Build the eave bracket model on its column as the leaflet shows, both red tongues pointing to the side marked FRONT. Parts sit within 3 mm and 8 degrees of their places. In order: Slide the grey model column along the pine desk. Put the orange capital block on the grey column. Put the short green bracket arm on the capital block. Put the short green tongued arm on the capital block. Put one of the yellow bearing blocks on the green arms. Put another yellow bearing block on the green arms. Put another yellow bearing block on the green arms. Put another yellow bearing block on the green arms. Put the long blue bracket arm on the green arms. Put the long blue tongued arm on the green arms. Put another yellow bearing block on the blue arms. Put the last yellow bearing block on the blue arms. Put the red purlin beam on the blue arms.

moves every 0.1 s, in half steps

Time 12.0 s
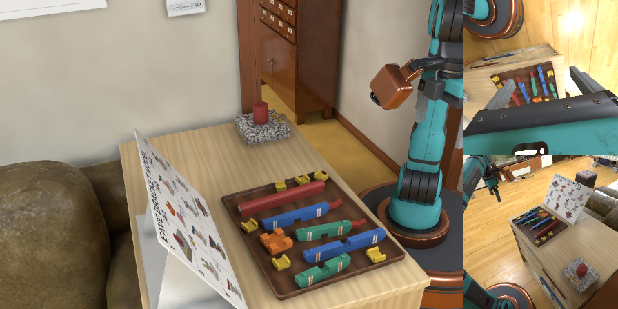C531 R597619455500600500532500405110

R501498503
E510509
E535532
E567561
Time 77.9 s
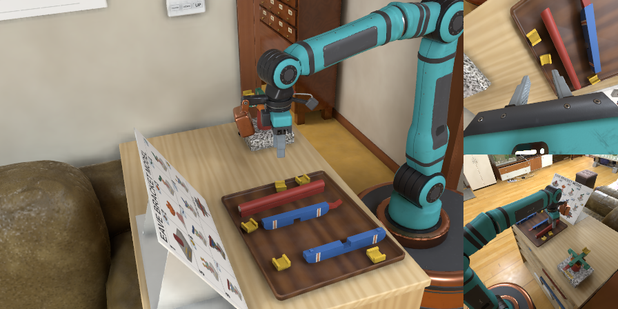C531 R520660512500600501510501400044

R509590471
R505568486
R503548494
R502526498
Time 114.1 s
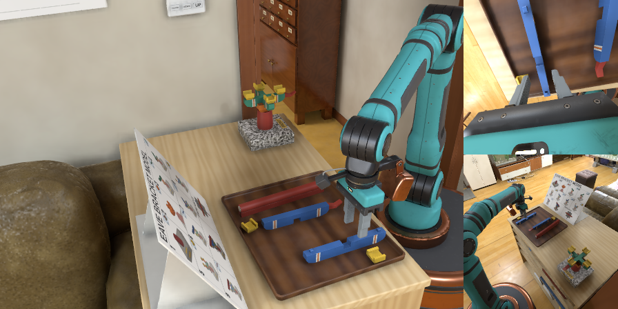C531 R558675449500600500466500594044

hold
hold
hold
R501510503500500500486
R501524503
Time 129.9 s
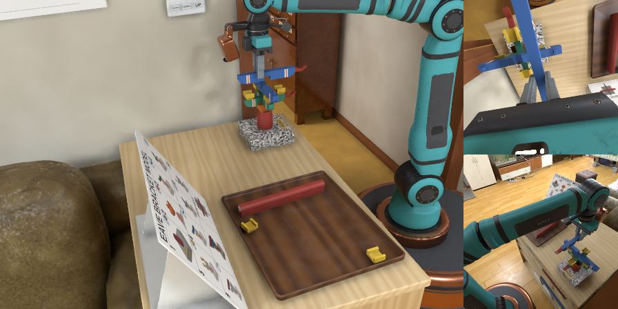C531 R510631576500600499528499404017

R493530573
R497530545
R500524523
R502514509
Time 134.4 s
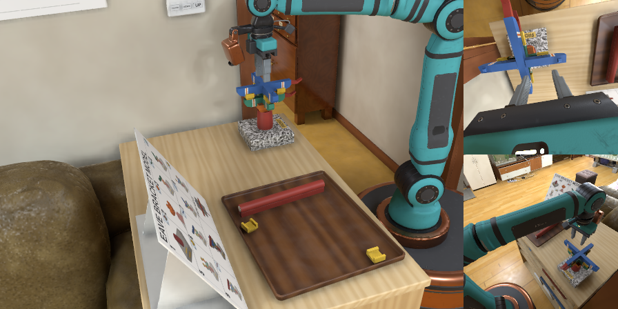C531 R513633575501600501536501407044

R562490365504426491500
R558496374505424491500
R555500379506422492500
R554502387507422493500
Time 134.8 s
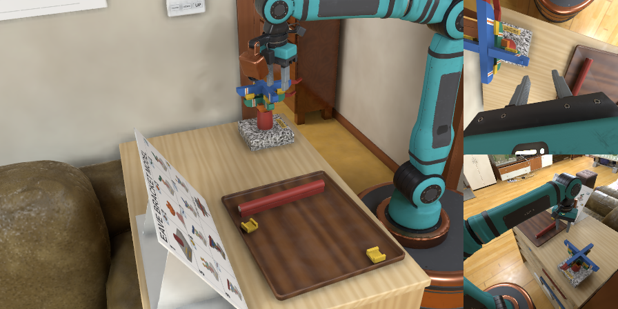C531 R523631551504600506575501434044

R551504391507422493500
R549504395508422494500
R545506398509422495500
R543506398509422496500
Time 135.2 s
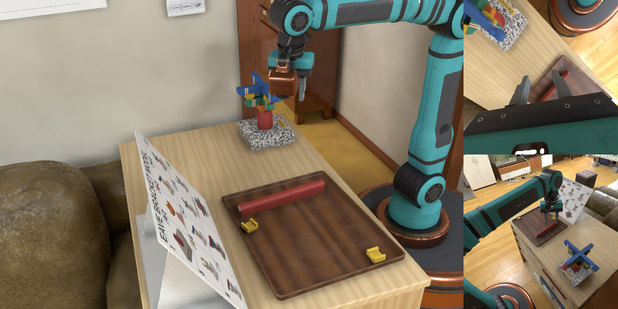C531 R531632533503599514596501473044

R541508401510422499500
R541508402510422500500
R542510402510422502500
R539512402510422501500
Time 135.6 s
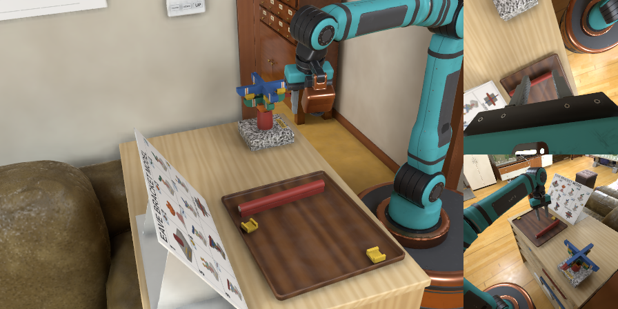C531 R538633516496598520598501518044

R539514401508422501500
R538514403507422504500
R539516401507424505500
R538516402508424507500
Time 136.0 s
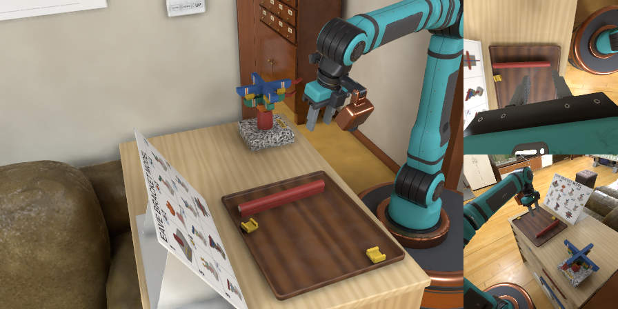C531 R544636500484597521580500559044

R538520398507424508500
R538522397506422508500
R540526394505422509500
R541528390504422509500
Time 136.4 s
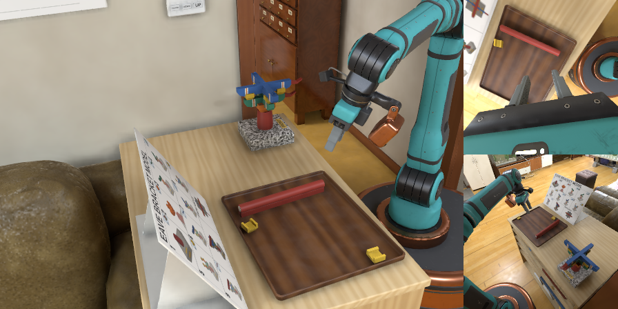C531 R550640482472595516547500588044

R542532387501422511500
R544540384500422511500
R547548380499422511500
R548560376498424510500
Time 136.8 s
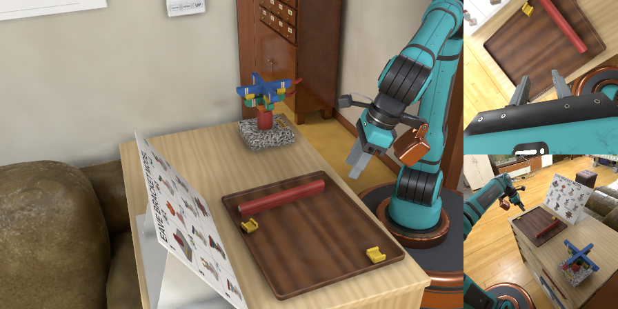C531 R557647462462592502504499600044

R548574376498428508500
R544586391498444506500
R539592409497462504500
R529590437
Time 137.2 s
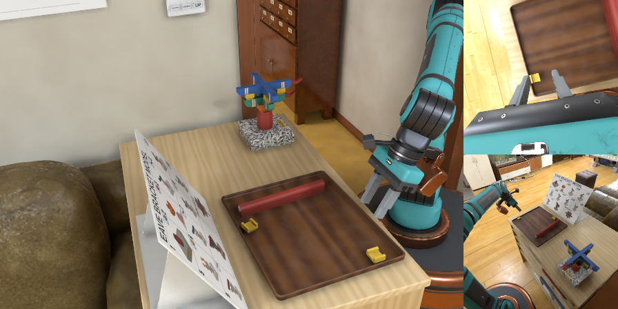C531 R565660443460591488469499595044

R519580460
R509564480
R505544493
R502524501
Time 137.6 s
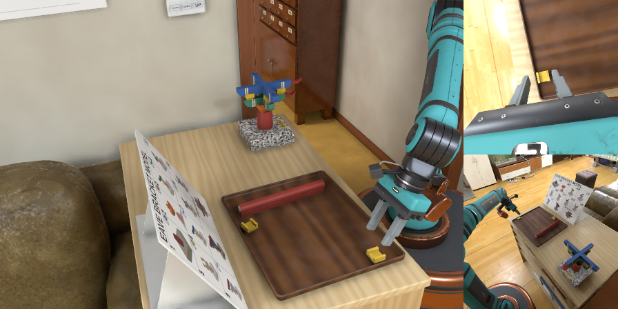C531 R567672438460591486466499594044

R501510503
hold
hold
hold
hold
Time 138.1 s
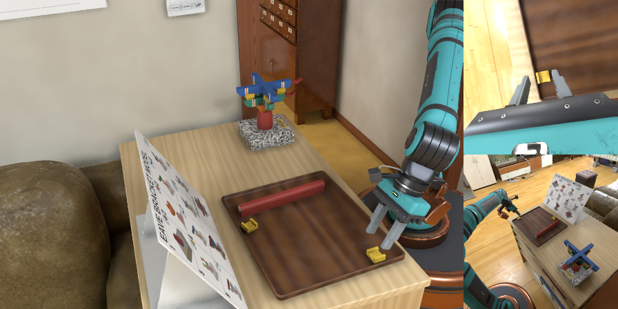C531 R567674438460591486466500594044

hold
hold
R501496504
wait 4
R501510503
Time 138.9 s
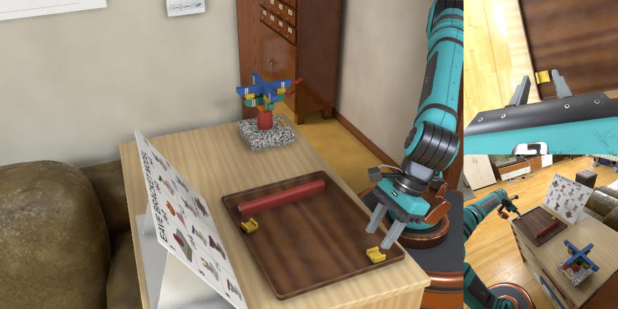C531 R567674438460591486466500594044

R501524504
R501538504
R501544503
R503540503
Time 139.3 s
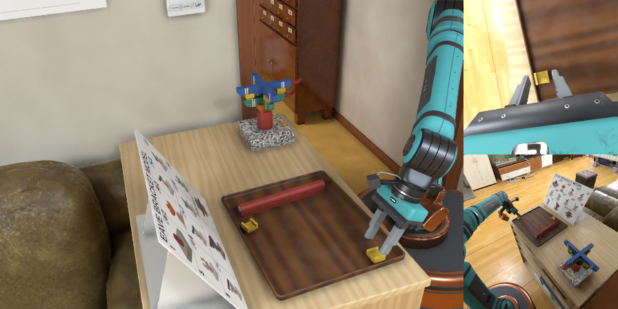C531 R567679438460591486466500594044

R503536503
R501524503
R501514503
R501506503
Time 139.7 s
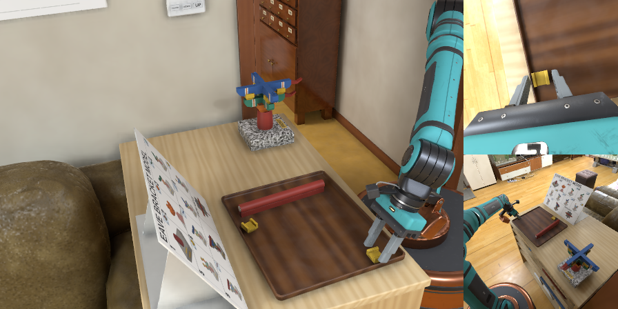C531 R567685438460591486466500594044

R501502503
hold
hold
hold
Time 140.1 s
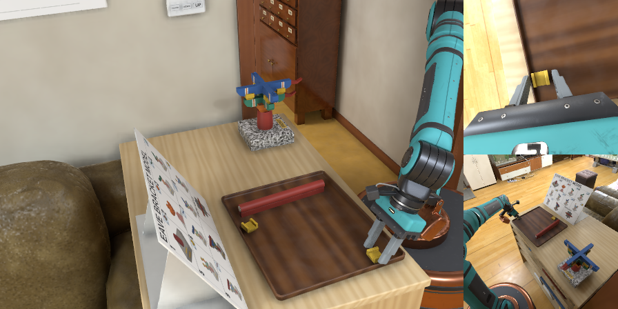C531 R567685438460591486466500594044

R501496503500500500479
hold
hold
hold
R501492503
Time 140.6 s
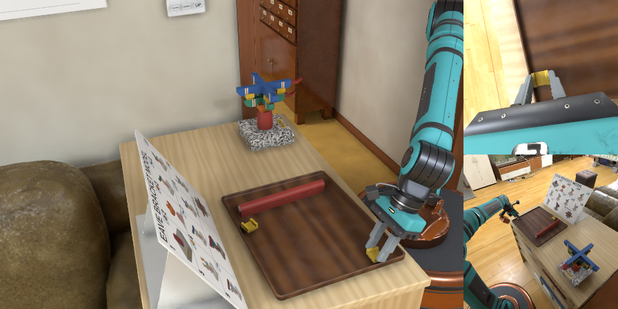C531 R567685438460591486466500594031

R501472503
R501444503
R499408510498502499500
R494382523500504500500
